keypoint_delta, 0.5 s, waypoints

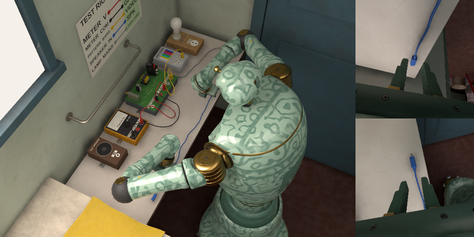R 98 1606 1246, 19 90 39, 89 1 -46, 26. L -133 1633 782, -26 86 -45, 89 4 -45, 26. Base. Camera 1684, -3 82 56, 100 3 0

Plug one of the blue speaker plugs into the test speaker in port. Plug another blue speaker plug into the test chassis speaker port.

R512579522522469542522468543 L487547482492478470492482470 B500500500
